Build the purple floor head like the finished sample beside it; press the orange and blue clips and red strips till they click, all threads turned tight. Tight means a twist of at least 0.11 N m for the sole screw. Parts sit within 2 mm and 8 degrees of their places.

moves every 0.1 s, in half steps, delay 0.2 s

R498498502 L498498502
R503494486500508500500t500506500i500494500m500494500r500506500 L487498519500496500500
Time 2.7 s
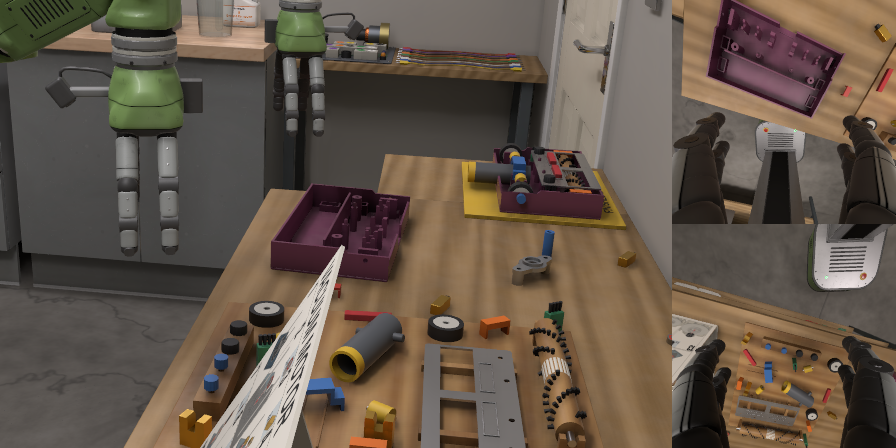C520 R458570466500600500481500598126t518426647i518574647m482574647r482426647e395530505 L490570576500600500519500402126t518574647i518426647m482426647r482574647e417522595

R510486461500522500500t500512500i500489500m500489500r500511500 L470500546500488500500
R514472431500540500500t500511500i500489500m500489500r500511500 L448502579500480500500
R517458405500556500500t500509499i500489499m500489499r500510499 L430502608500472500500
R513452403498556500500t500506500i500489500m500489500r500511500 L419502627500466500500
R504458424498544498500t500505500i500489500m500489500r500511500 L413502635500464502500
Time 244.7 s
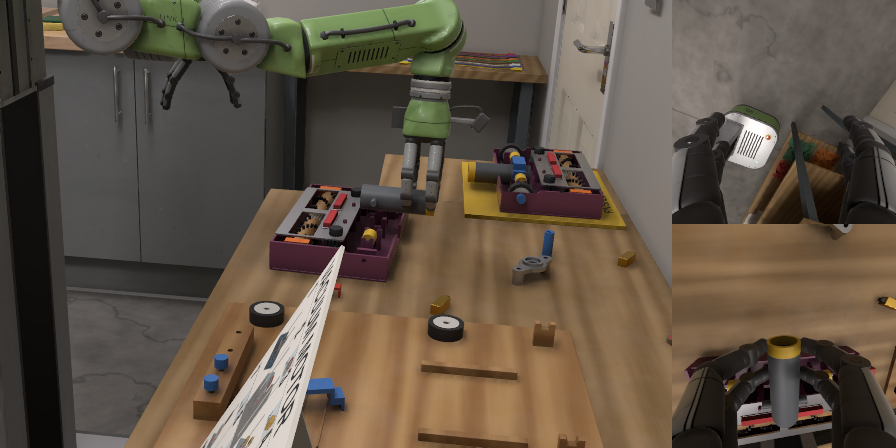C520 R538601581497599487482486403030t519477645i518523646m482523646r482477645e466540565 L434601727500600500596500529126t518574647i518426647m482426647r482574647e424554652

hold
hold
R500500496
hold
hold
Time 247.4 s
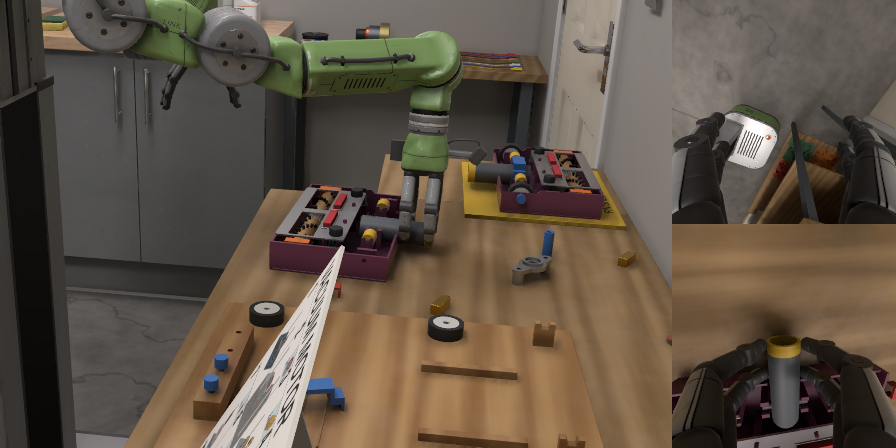C520 R538614581497599487482486403036t519474646i518526647m482526646r482474646e467544565 L434601727500600500596500529126t518574647i518426647m482426647r482574647e424554652

Rt500498500m500502500
Rt500499501i500502501m500502501r500498501
Rt500499502i500502501m500502501r500498501
Rt500498501r500498501
Rm500501500
Rt500499500
R498490498
R498480500
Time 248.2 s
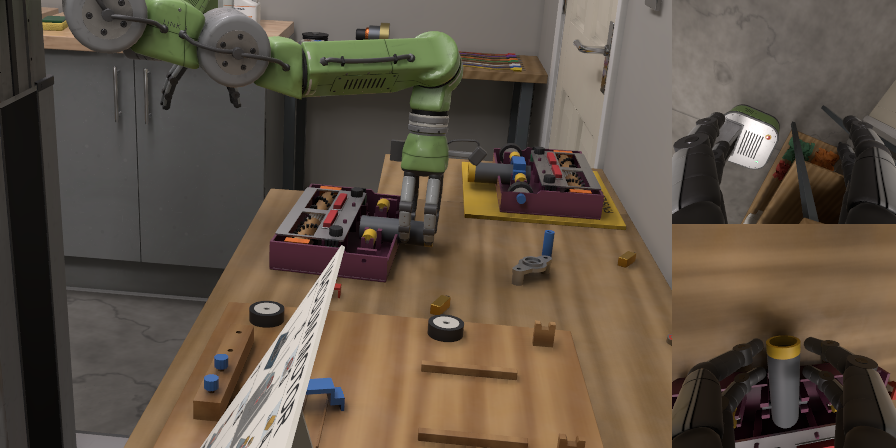C520 R538614581497599487482486403045t519469646i518530647m482530647r482470646e467544565 L434601727500600500596500529126t518574647i518426647m482426647r482574647e424554652

R498468500
R498460498
R498470498
R498488498
hold
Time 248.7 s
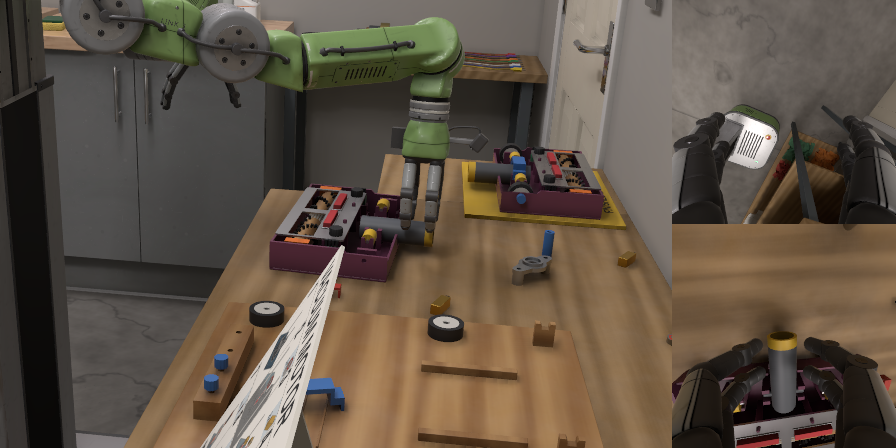C520 R538607581498599487482487403045t519469646i518530647m482531647r482470646e466542565 L434601727500600500596500529126t518574647i518426647m482426647r482574647e424554652

hold
R496476492500504500500t500502500i500497500m500498500r500502500
R491456478500514498500t500504500i500495500m500495500r500505500
R479466439502540494500t500504500i500495500
R464488396502566492500t500501500i500498500m500499500r500501500
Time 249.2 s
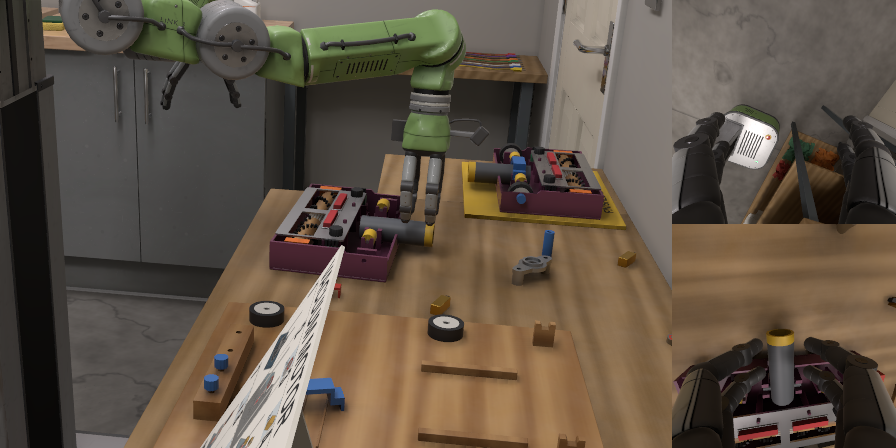C520 R538603580497599487479487403043t519470646i518529647m482530647r482470646e465541564 L434601727500600500596500529126t518574647i518426647m482426647r482574647e424554652

R457498372501580490500t500509498i500487496m500487497r500512497
R455500364501586490500t500502500i500499500m500498500r500501500
R455502364502588492500t500506499i500491498m500491498r500509498
R455502366502588494500t500497501i500505501m500505501r500496501
R455500366502586494500i500504501m500504501r500496501
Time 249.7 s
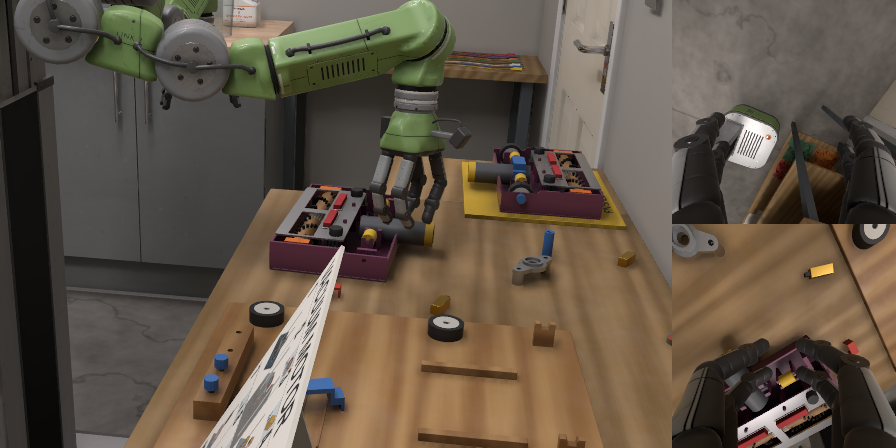C520 R528600551499600491424493435027t519477646i518521645m482521646r482478645e452549549 L434601727500600500596500529126t518574647i518426647m482426647r482574647e424554652

R455500364502586494500
R455500364502588494500i500503501
R455502364502588496500e484506459
R455502364502586496500e490500456
R455500364502586496500
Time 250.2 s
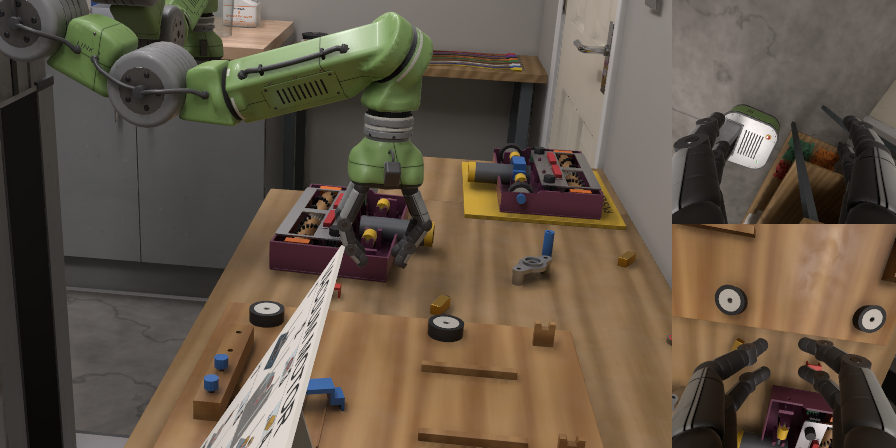C520 R517600515499600495401500510033t519475646i518524647m482525646r482475646e445553537 L434601727500600500596500529126t518574647i518426647m482426647r482574647e424554652

R455498366502588496500
R455498368502588498500
R455500368502586498500
R457502374502582498500
R465510400500566500500
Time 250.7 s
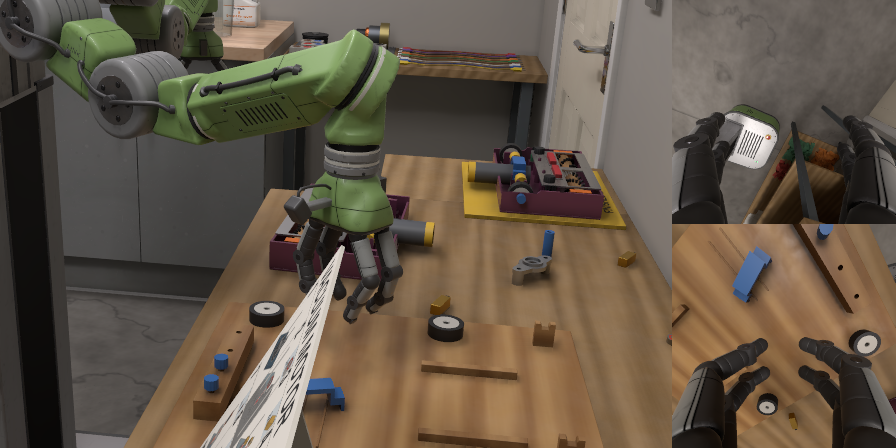C520 R506600479500600499439501579034t519475646i518525647m482525646r482475646e445553522 L434601727500600500596500529126t518574647i518426647m482426647r482574647e424554652

R476516433500548500500
R488512469500526500500
R496504492498508500500
hold
hold
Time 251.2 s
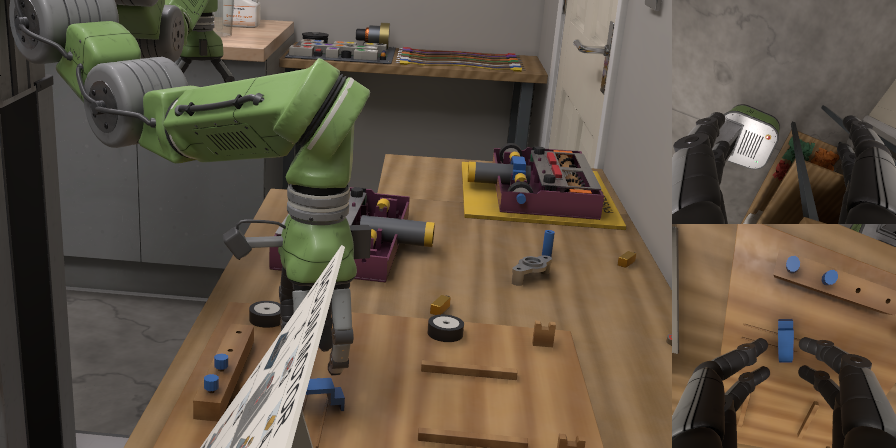C520 R500603460500600501481499598034t519475646i518525647m482525646r482475646e446552513 L434601727500600500596500529126t518574647i518426647m482426647r482574647e424554652

hold
hold
hold
R498498502
hold
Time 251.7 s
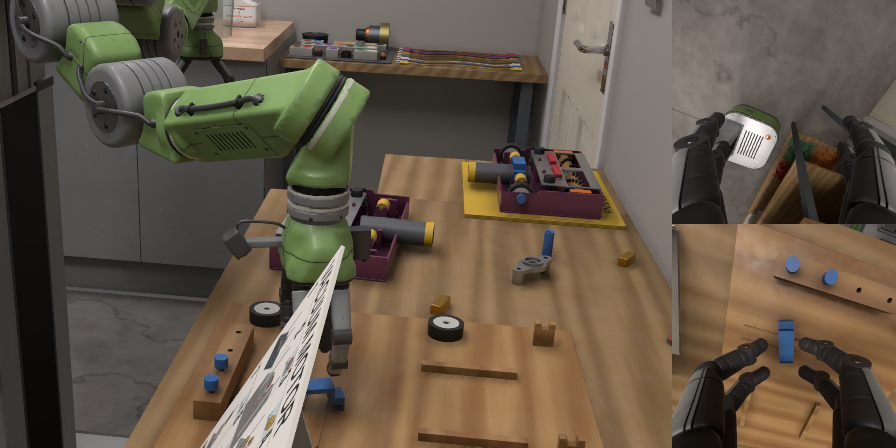C520 R500603460500600500480500598034t519475646i518525647m482525646r482475646e446553514 L434601727500600500596500529126t518574647i518426647m482426647r482574647e424554652

hold
hold
R496518504500502500500
R496536506
R496542504
R498534502
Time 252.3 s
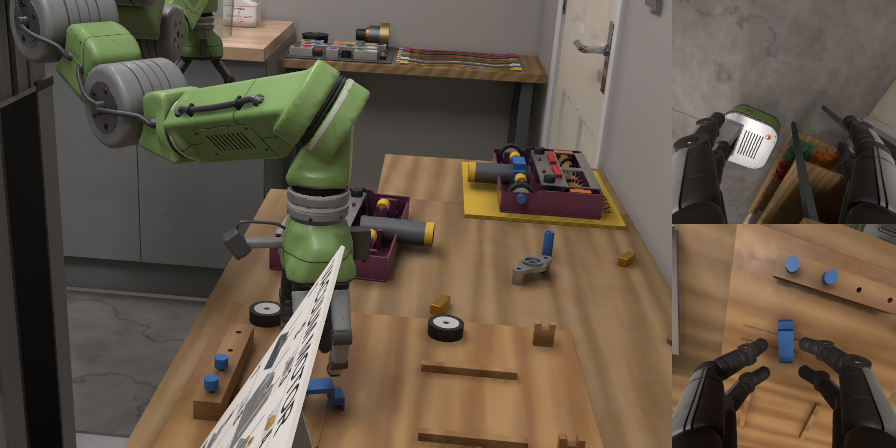C520 R499606461499600500481500598034t519475646i518525647m482525646r482475646e445554514 L434601727500600500596500529126t518574647i518426647m482426647r482574647e424554652

R498520500
hold
hold
hold
hold
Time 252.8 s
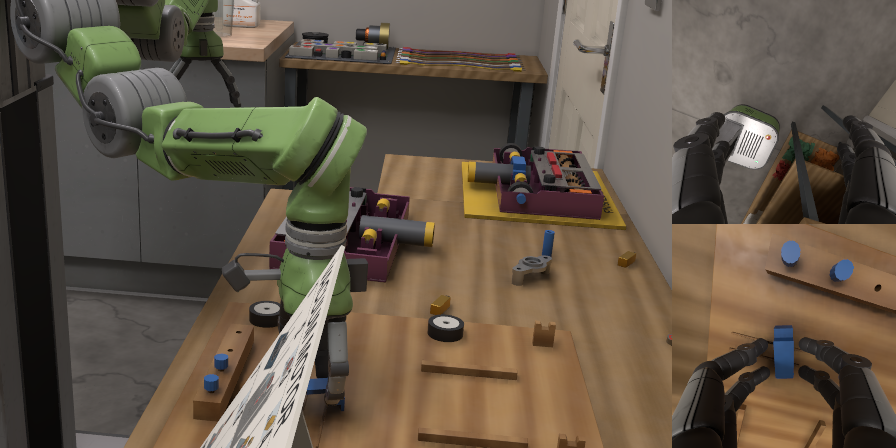C520 R499612461500600500481500598034t519475646i518525647m482525646r482475646e445556515 L434601727500600500596500529126t518574647i518426647m482426647r482574647e424554652

Rt500502500i500497500m500498500r500502500
R498500500t500508500i500492500m500492500r500508500
Rt500511500i500488500m500488500r500511500
Rt500511500i500488500m500488500r500511500
Rt500502500i500496499m500496499r500503499
R498496502t500509496i500484493m500486494r500514494
R498478502t500517491i500473485m500475486r500525487
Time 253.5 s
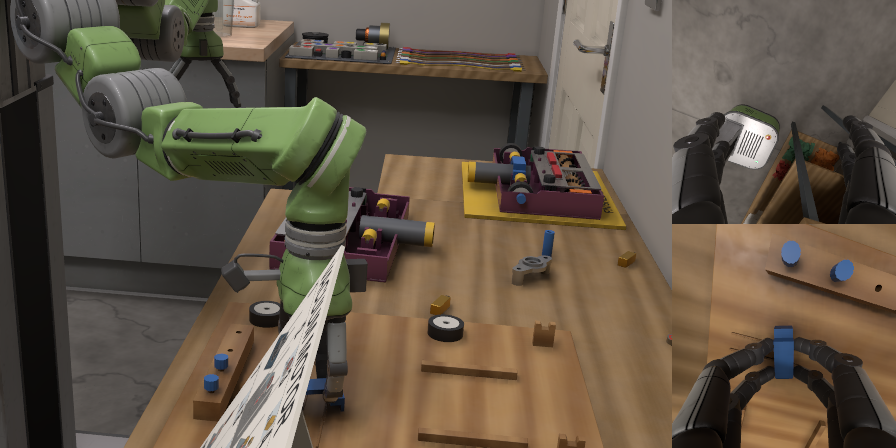C520 R499612461500600500481500598018t519483647i518517648m482517648r482482647e445556515 L434601727500600500596500529126t518574647i518426647m482426647r482574647e424554652

R498458500t500522489i500469483m500470484r500530484
R498446500i500471484m500472485
R498446504
R501452514502496500500
R506460532502488500500
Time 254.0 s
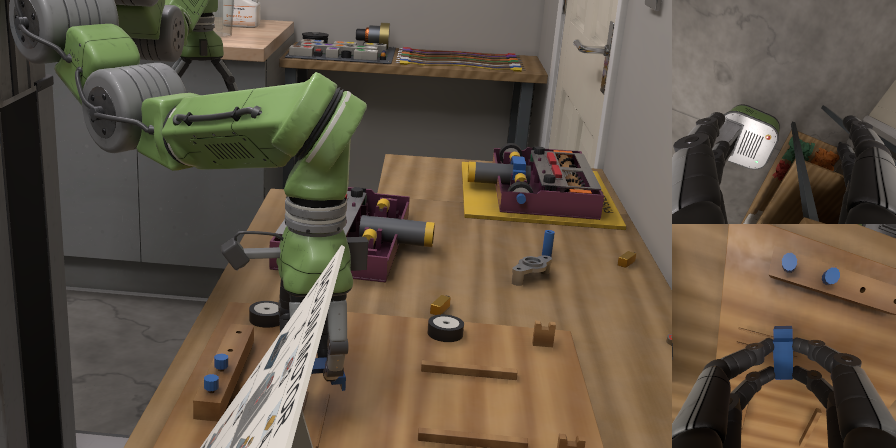C520 R499604461500600500481500598016t519484646i518515646m482515646r482483646e445553515 L434601727500600500596500529126t518574647i518426647m482426647r482574647e424554652

R514476571502478500500
R520492609502470500500
R521500629502466500500
R523498631502464500500
R523498633502464500500
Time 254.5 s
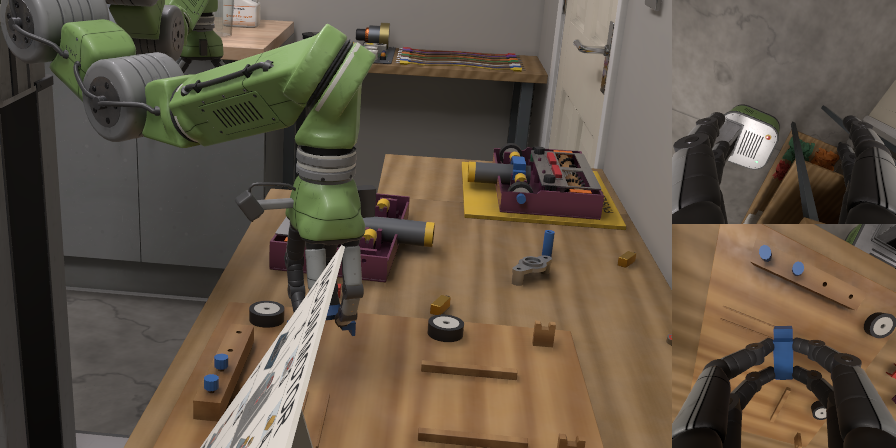C520 R503597479500600501464499593016t519484646i518515646m482515646r482483646e442554525 L434601727500600501596500529126t518574647i518426647m482426647r482574647e424554652

R523500631504464500500
R523502631504462498500
R525500631504462498500
R523500633504464498500
R523500631504464498500
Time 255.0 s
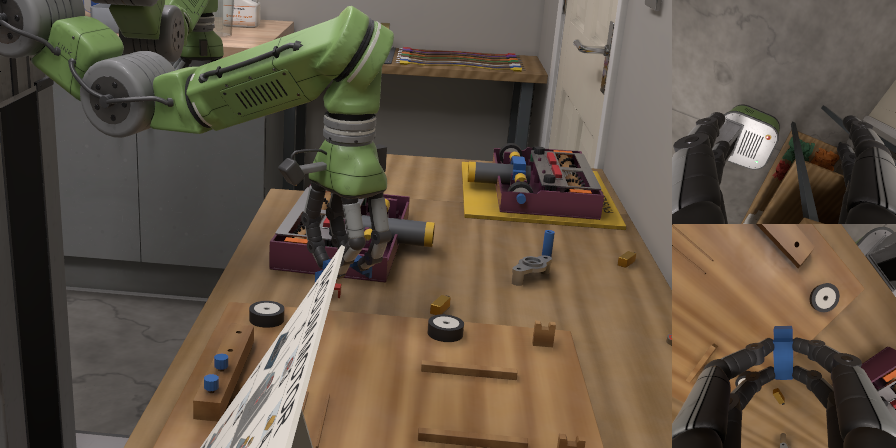C520 R509597514501600502435499576016t519484646i518515646m482515646r482483646e439556539 L434601727500600500596500529126t518574647i518426647m482426647r482574647e424554652

R523500633504464498500
R525498633504464498500
R525498631504464498500
R525500629504464498500
R525500629504464498500
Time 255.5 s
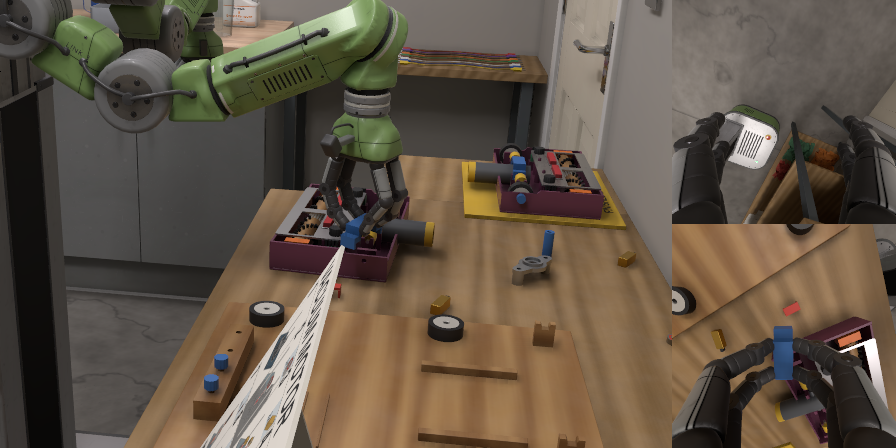C520 R515597550501600503413499550015t519484646i518515646m482515646r482483646e442556548 L434601727500600500596500529126t518574647i518426647m482426647r482574647e424554652

R523500623504464498500
R517508597502472498500
R510516566502480498500
R504512532504490498500
hold
